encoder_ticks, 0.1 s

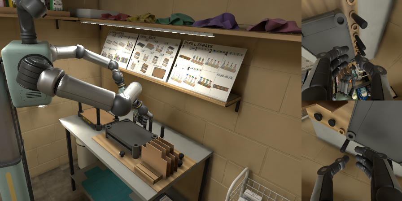R joints 67 22 -80 85 -60 -46 -3, 669 -39 997, 55 8 -83, -63 70 -35, 14, tips 0 -16 144, 23 16 146, 0 16 146, -23 17 146. L joints 86 48 -102 94 -48 -2 -46, 630 196 1017, 30 -34 -89, 95 7 30, 15, tips 0 17 144, 23 -16 146, 0 -16 146, -23 -16 146. Torso joints 880. Base. Camera 132 -1109 1619, 42 83 -37, 90 -43 6
2810,2297,1143,3016,1360,1529,2018,14,0,-16,144,23,16,146,0,16,146,-23,17,146,3026,2600,886,3114,1503,2025,1529,15,0,17,144,23,-16,146,0,-16,146,-23,-16,146,880,0,0,2048

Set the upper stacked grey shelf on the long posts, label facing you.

2827,2307,1102,3040,1330,1546,1930,16,0,-19,145,23,17,146,0,17,146,-23,17,147,3042,2572,848,3070,1492,2062,1358,18,0,19,145,23,-18,147,0,-17,147,-23,-17,147,880,0,0,2048
